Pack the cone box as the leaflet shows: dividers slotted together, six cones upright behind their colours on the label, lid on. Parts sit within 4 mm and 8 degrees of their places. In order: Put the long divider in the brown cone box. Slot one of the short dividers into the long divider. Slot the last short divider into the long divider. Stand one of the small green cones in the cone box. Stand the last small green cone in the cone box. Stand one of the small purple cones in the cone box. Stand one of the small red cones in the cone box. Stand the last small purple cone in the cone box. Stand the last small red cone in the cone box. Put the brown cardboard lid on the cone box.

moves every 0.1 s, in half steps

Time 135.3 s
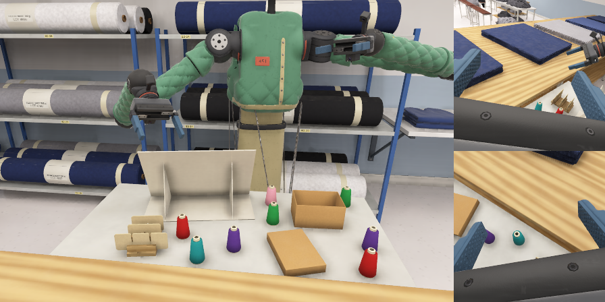C521 R457568458541559430421484441110e385586603 L578509492425507435435510576110e732528581

R566550481509474516500e509476437
R563552484511476517500e509474437
R558552486511476517500e511472438
R553552489511476518500e510468440
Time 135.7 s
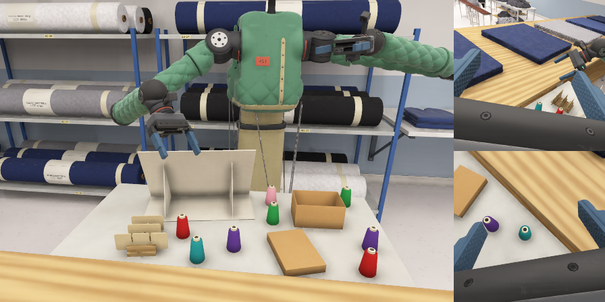C521 R470580454544569443436480426110e386580592 L578509492425507435435510576110e732528582

R543552492511476518500e509468444
R538552494511478518500e510468446
R529552495511478518500e509468448
R524550498511478518500e509466450
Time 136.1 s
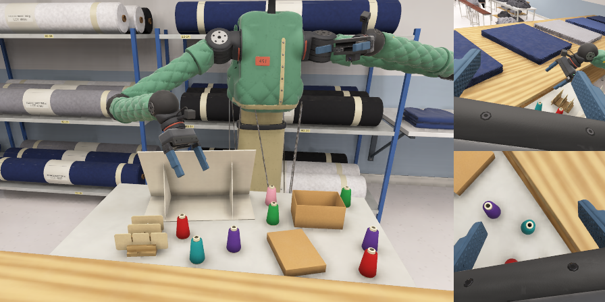C521 R477592452542580456452478415110e386572582 L579509492425507435435510576110e732528582

R515550501511480518500e510466453
R508546501509480518500e509464456
R501548503509480518500e509462456
R494546504511482518500e510464459
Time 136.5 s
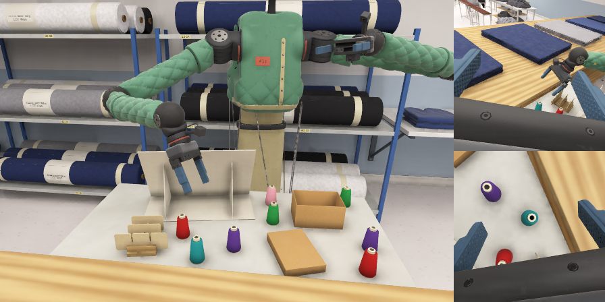C521 R479603452537587468468479407110e386563574 L579509492425507435435510576110e732528582

R488542504511484518500e511468462
R483538505509484518500e511466463
R475538504509486518500e508462465
R471532505509486516500e509466467
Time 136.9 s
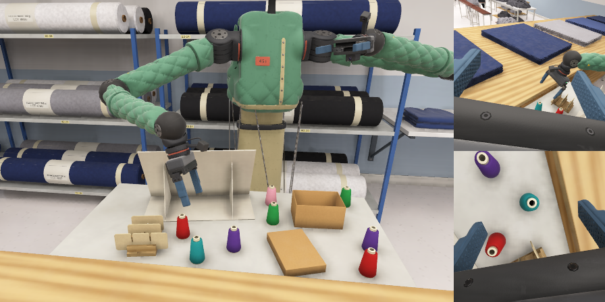C521 R474612452528594478481483403110e386554569 L579509492425507435435510576110e732528582

R468530506509488516500e510470470
R466528507509488516500e510470472
R462524506508490513500e510470472
R462522506508490513500e509470475
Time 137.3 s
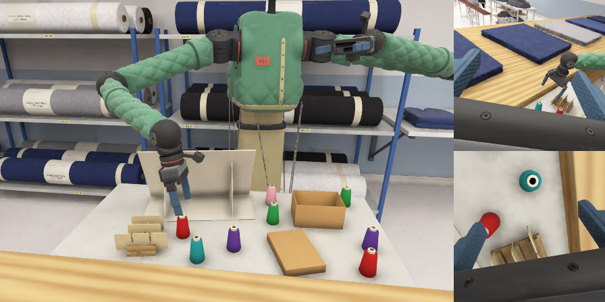C521 R467619453519597486491488401110e386547565 L579509492425507435435510576110e732528582

R460518505508492513500e508470477
R459516507508492513500e510474476
R458514506507492511500e510476478
R460512505507494511500e508476482
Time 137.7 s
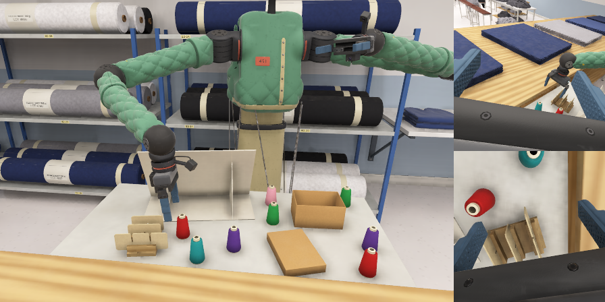C521 R458623454511599492498493400110e385540563 L579509492425507435435510576110e732528582

R462508506505494510500e508480484
R464506507506496508500e511486481
R464506507506496508500e510486482
R468504506506496508500e510486484
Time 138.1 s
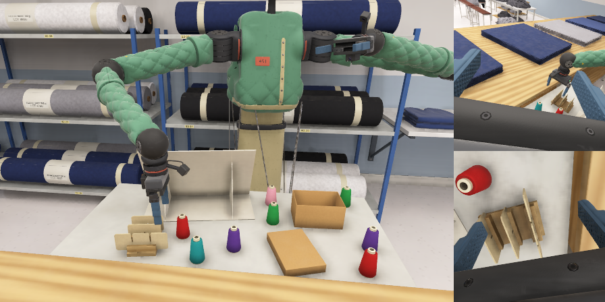C521 R450625455505600497502497400110e385535562 L578509492425507435435510576110e732528582

R471502505504496508500e510488484
R475500504502498505500e509492486
R479500505503498503500e508492488
R483498505503498503500e512496483
